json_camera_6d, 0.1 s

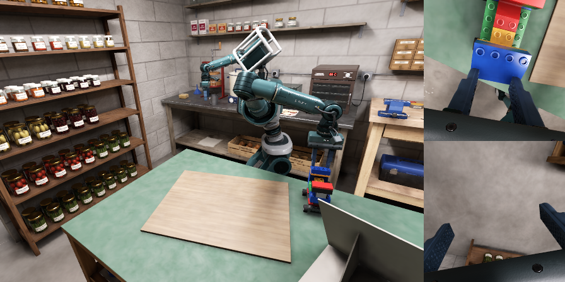R -37 -329 1645, 5 91 41, -13 42 -90, 110. L 415 86 839, 3 92 40, -95 -10 30, 40. Base. Camera 597, -5 -91 -41
{"right": {"position": [-0.037, -0.329, 1.645], "rotation": [0.991, 0.009, -0.134, -0.126, 0.415, -0.901], "gripper": 0.110}, "left": {"position": [0.415, 0.086, 0.839], "rotation": [-0.314, 0.387, -0.867, -0.949, -0.098, 0.300], "gripper": 0.040}, "base": [0.000, 0.000, 0.000]}

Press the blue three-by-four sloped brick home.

{"right": {"position": [-0.036, -0.328, 1.644], "rotation": [0.991, 0.009, -0.134, -0.126, 0.416, -0.901], "gripper": 0.110}, "left": {"position": [0.414, 0.085, 0.839], "rotation": [-0.313, 0.393, -0.864, -0.949, -0.101, 0.298], "gripper": 0.040}, "base": [0.000, 0.000, 0.000]}
